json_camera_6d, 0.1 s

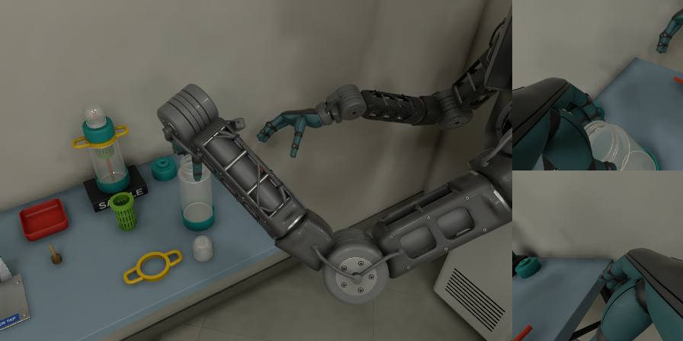R 57 -71 1174, -56 82 -7, -72 -45 53, 96, tips 15 -12 123, 21 106 124, 4 106 125, -13 107 122. L -126 -12 884, -2 75 66, 28 64 -71, 44, tips 15 -16 124, 24 -74 125, 6 -76 125, -10 -43 56. Base. Camera 727, 0 -76 -65
{"right": {"position": [0.057, -0.071, 1.174], "rotation": [-0.405, -0.350, -0.845, -0.722, -0.445, 0.530], "gripper": 0.096, "thumb": [0.015, -0.012, 0.123], "index": [0.021, 0.106, 0.124], "middle": [0.004, 0.106, 0.125], "ring": [-0.013, 0.107, 0.122]}, "left": {"position": [-0.126, -0.012, 0.884], "rotation": [0.960, -0.168, 0.226, 0.280, 0.641, -0.715], "gripper": 0.044, "thumb": [0.015, -0.016, 0.124], "index": [0.024, -0.074, 0.125], "middle": [0.006, -0.076, 0.125], "ring": [-0.010, -0.043, 0.056]}, "base": [0.000, 0.000, 0.000]}

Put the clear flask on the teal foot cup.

{"right": {"position": [0.056, -0.072, 1.174], "rotation": [-0.404, -0.350, -0.845, -0.721, -0.446, 0.530], "gripper": 0.096, "thumb": [0.015, -0.012, 0.123], "index": [0.021, 0.106, 0.124], "middle": [0.004, 0.106, 0.125], "ring": [-0.013, 0.107, 0.122]}, "left": {"position": [-0.126, 0.000, 0.893], "rotation": [0.960, -0.169, 0.224, 0.280, 0.642, -0.714], "gripper": 0.030, "thumb": [0.017, -0.038, 0.120], "index": [0.023, -0.064, 0.123], "middle": [0.006, -0.064, 0.122], "ring": [-0.010, -0.042, 0.056]}, "base": [0.000, 0.000, 0.000]}
